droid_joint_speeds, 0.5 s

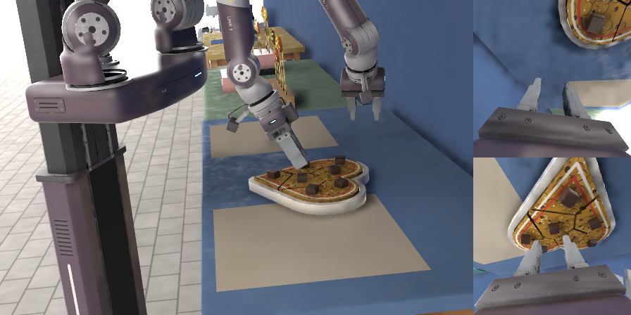R joints -35 27 48 101 22 -23 -3, 398 8 85, 44 13 -89, -28 96 0, 44. L joints -9 58 2 89 139 -47 -44, 504 228 127, -5 50 -87, -100 -7 2, 44. Torso joints 818. Base. Camera 744 -1195 498, -36 88 -31, 93 35 -9

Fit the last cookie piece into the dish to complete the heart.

[0.43, -0.60, 0.08, 0.50, -0.51, 0.03, 0.10, 0.54, 0.00, 0.00, 0.00, 0.00, 0.00, 0.00, 0.00, 0.54, 0.000, 0.000, 0.000, 0.000]
